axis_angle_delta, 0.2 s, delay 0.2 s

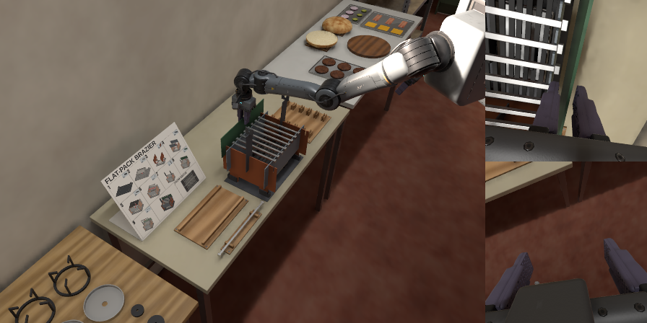R 361 -129 288, 37 13 -92, 34 -94 0, 94. L 536 612 233, 0 1 -100, 86 50 0, 20. Base. Camera -776 1264 1389, 65 -32 -69, -44 -90 0

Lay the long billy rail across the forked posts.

right position: 0.0 0.0 0.0
left position: -6.5 -2.0 3.3; rotation: 0.96 -0.23 0.17 3.3
base: 0.0 0.0 0.0
